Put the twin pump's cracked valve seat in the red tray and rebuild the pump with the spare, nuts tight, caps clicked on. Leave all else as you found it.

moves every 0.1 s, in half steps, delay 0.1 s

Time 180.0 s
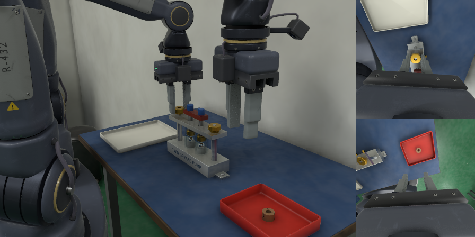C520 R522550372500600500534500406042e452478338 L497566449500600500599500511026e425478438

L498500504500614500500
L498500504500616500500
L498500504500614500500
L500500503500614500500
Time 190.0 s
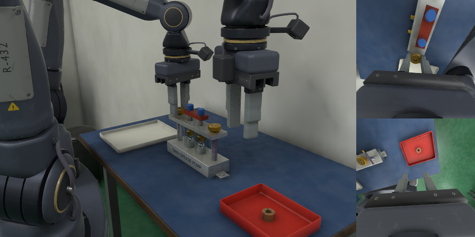C520 R522550372500600500534500406042e452478338 L497566449501600500412500452026e425479463

L497500502500618500500
L497500502500618500500e504504512
L497500502500620500500
L498500501500622500500
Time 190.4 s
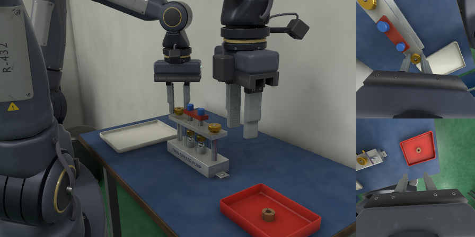C520 R522550372500600500534500406042e452478338 L497566449500600500407500537026e426479466

L498500501500620500500
L498500501500620500500
L498500501500622500500
L498500501500590500500
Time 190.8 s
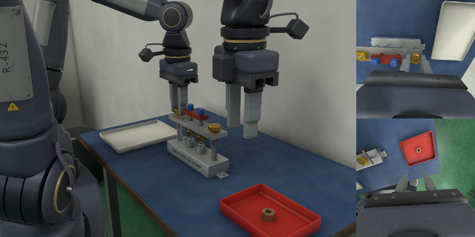C520 R522550372500600500534500406042e452478338 L497566449500600500471500596026e427480470

L498500501500540500500
L498500501500510500500
hold
L498500501500500500510
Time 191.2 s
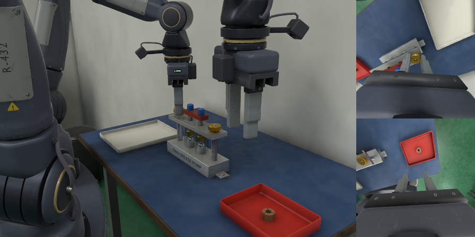C520 R522550372500600500534500406042e452478338 L497566449500600500501500600026e427481471

hold
hold
hold
hold
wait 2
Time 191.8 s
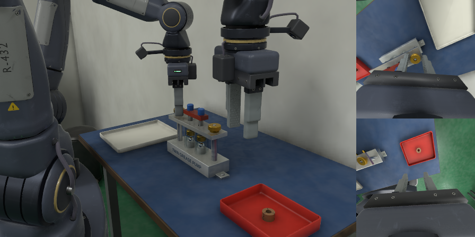C520 R522550372500600500534500406042e452478338 L497566449500600500501500600036e427481471

L499498498500468500500e499496488
L499498498500420500500
L499498498500390500500
L497500500500382500500
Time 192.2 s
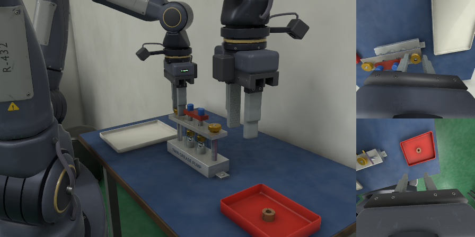C520 R522550372500600500534500406042e452478338 L497566449500600500453500588036e426480469

L499500498502380499500
L499498498502380499500
L498498501500378500500
L498498501500382500500e498496477
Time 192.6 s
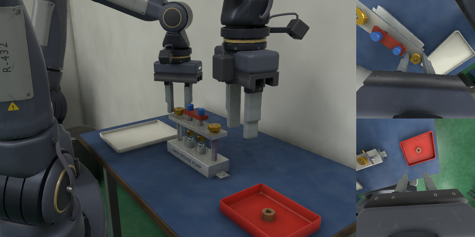C520 R522550372500600500534500406042e452478338 L497566449500600500402500518036e426479465

L497500500500382500500
L499498498500378500500
L498498501500378500500
L497498500500380500500
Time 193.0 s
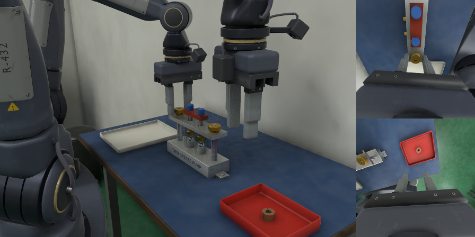C520 R522550372500600500534500406042e452478338 L497566449500600500425500434036e425478461

L497500500500382500500e499496471
L497500500500380500500
L497500500500380500500
L498498501500378500500
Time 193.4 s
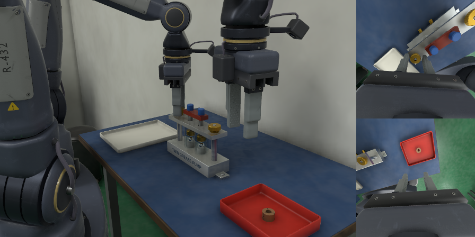C520 R522550372500600500534500406042e452478338 L497566449500600500503500400036e425478455

L500498500500378500500
L500500500500378500500e500500463
L497500500500380500500
L497498500500380500500
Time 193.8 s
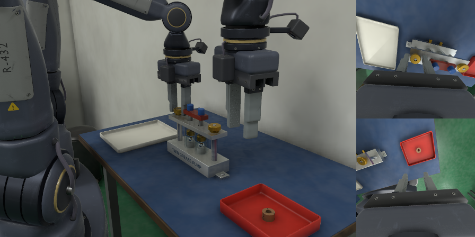C520 R522550372500600500534500406042e452478338 L497566449500600500580500440036e425478448

L498498501500380500500
L498500501502378499500e502504447
L497500500502380499500
L497498500500380500500
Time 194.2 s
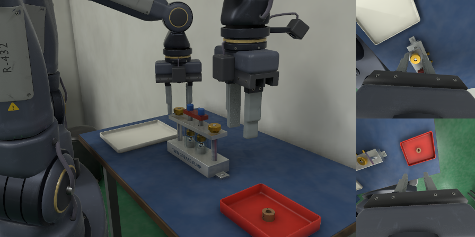C520 R522550372500600500534500406042e452478338 L497566449500600500597500526036e425478438

L498498501500380500500
L498498501500380500500
L497500500500380500500e513524432
L497500500500382500500
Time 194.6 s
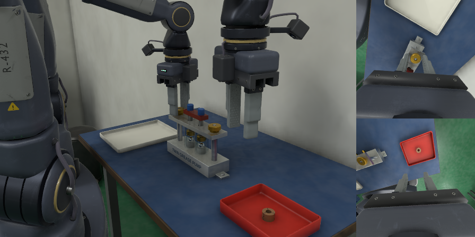C520 R522550372500600500534500406042e452478338 L497566449500600500540500592036e427482425

L500498500500412500500
L498498501500460500500
L497500502500490500500
hold
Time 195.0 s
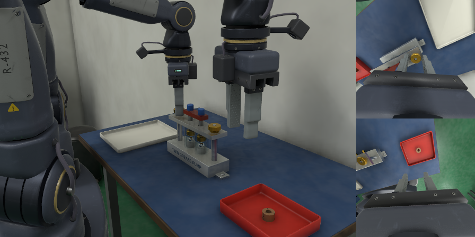C520 R522550372500600500534500406042e452478338 L497566449500600500501500600036e429485418

hold
hold
L498498501500502500480
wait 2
L497500500
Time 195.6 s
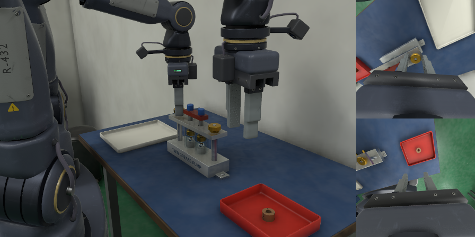C520 R522550372500600500534500406042e452478338 L497566449500600500502500600036e429485418

hold
hold
hold
hold
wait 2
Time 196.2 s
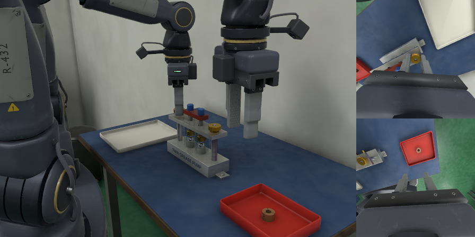C520 R522550372500600500534500406042e452478338 L497566449500600500502500600026e429485418

L497498500500510500500
L498498501500554500500
L498498501500598500500
L498500501499614498500
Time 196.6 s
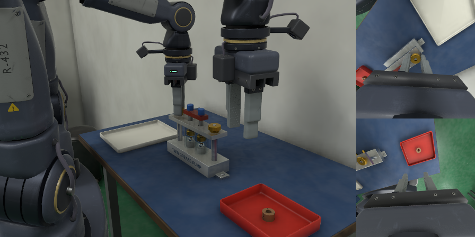C520 R522550372500600500534500406042e452478338 L497566449500600500539500592026e427482424

L498500501499620498500
L498500501500620500500
L497500500500618500500
L497500500499620498500
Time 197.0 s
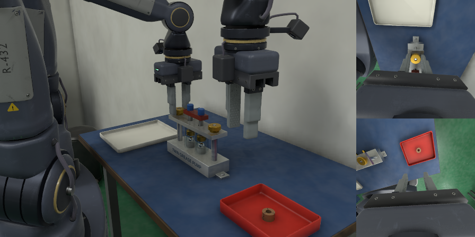C520 R522550372500600500534500406042e452478338 L497566449500600501596500528026e425479438

L497500500498622501500
L497500500498620501500e500496542
L497498500500620500500
L497498500500620500500
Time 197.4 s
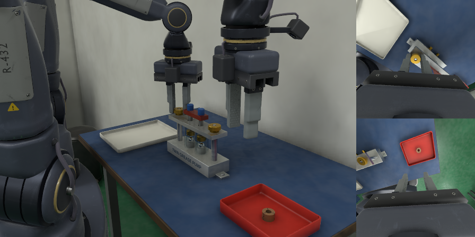C520 R522550372500600500534500406042e452478338 L497566449500600501582500442026e425477448

L497498500498620501500
L497498500498622501500
L497498500500620500500
L497498500500620500500e504502522
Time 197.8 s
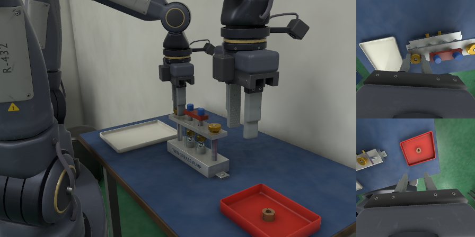C520 R522550372500600500534500406042e452478338 L497566449500600500506500400026e425478456

L497498500500622500500
L497498500500618500500
L497498500500618500500
L497498500500620500500
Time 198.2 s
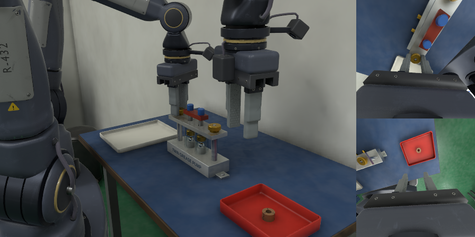C520 R522550372500600500534500406042e452478338 L497566449500600500426500432026e425478461

L497500500500622500500
L497500500500618500500
L497500500500620500500e505504511
L497500500500622500500
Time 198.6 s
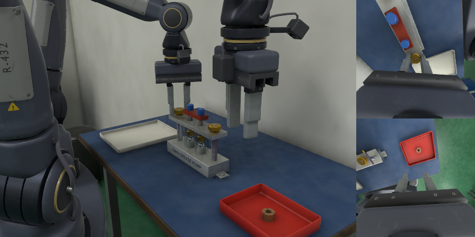C520 R522550372500600500534500406042e452478338 L497566449500600500401500516026e426479465

L497500500500620500500
L497500500501620502500
L497500500500618500500
L497500500500618500500
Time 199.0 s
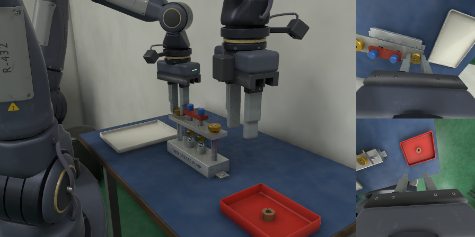C520 R522550372500600500534500406042e452478338 L497566449500600500451500587026e426480469

L497498500500610500500
L497498500500566500500
L497498500500522500500
hold
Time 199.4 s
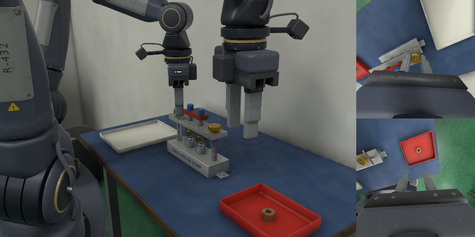C520 R522550372500600500534500406042e452478338 L497567449500600500501500600026e427481471

hold
L497498500500498500510
hold
hold
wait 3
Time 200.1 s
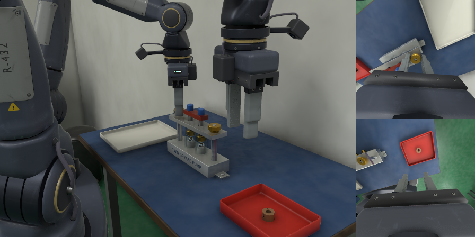C520 R522550372500600500534500406042e452478338 L497566449500600500501500600036e427481471

L498500501500488500500
L498500501500446500500e500496486
L499500498500402500500
L499498498500384500500
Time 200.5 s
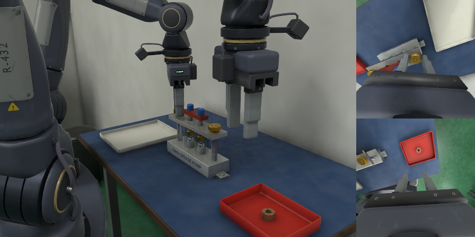C520 R522550372500600500534500406042e452478338 L497567449500600500473500596036e427480469

L498498501500382500500
L497498500500380500500
L497500500500380500500
L499500498500380500500
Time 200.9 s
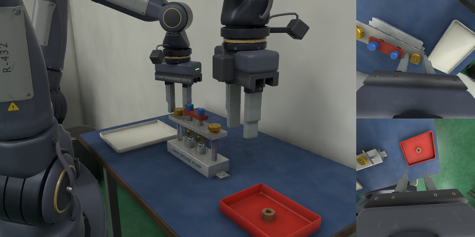C520 R522550372500600500534500406042e452478338 L497566449500600500408500540036e426479466

L499498498500380500500e500496476
L498498501501378502500
L498498501500380500500
L498498501500380500500
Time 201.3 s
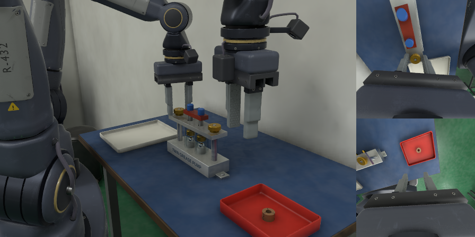C520 R522550372500600500534500406042e452478338 L497567449500600500411500454036e426478461

L497500500500380500500
L497500500500382500500e499496471
L497498500500380500500
L499498498500380500500
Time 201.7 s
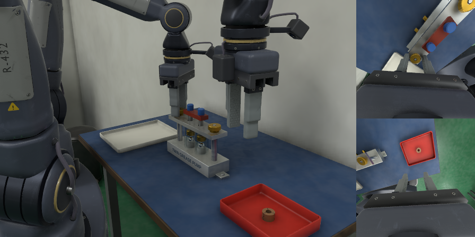C520 R522550372500600500534500406042e452478338 L497567449500600500481500402036e425478456

L498500501500380500500
L498500501500380500500
L497498500500378500500e499500461
L497498500500380500500
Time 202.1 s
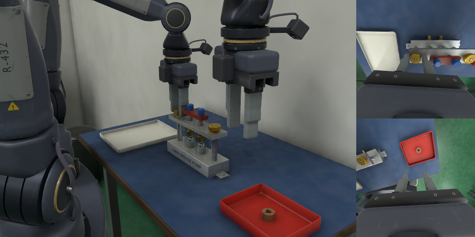C520 R522550372500600500534500406042e452478338 L497567449500600500565500424036e425477449

L499498498500382500500
L498500501500380500500
L498500501500378500500
L497500500500378500500e505508442
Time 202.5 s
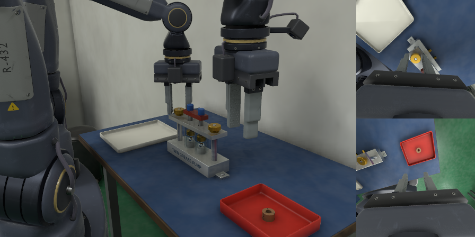C520 R522550372500600500534500406042e452478338 L497567449500600500600500503036e425478441

L497498500500380500500
L498498501500382500500
L498500501500380500500
L498500501500380500500
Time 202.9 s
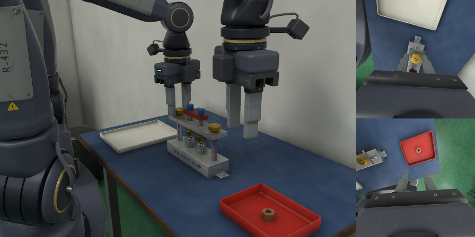C520 R522550372500600500534500406042e452478338 L497566449500600500559500580036e427481427

L497498500500394500500
L497498500500436500500
L498500501501480502500
L498500501500496500500
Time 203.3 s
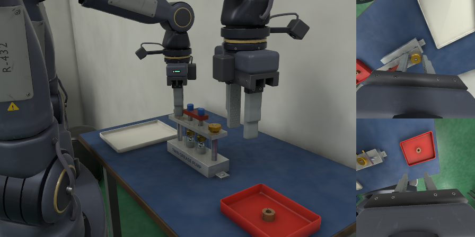C520 R522550372500600500534500406042e452478338 L497566449500600500502500600036e429484419

hold
hold
L498498501500502500480
hold
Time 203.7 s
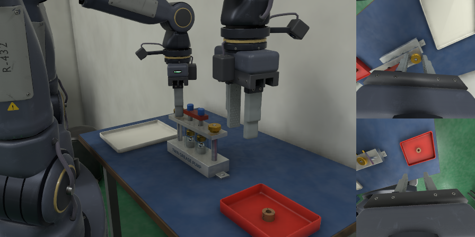C520 R522550372500600500534500406042e452478338 L497566449500600500501500600036e429484419

hold
hold
hold
hold
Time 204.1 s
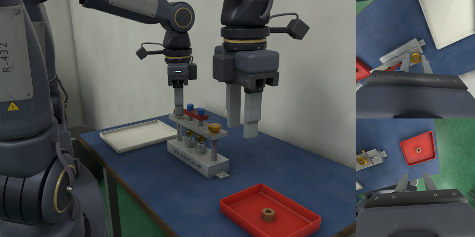C520 R522550372500600500534500406042e452478338 L497566449500600500502500600026e429484419

L497500500500510500500
L497500500500552500500
L497500500500594500500
L497500500500612500500
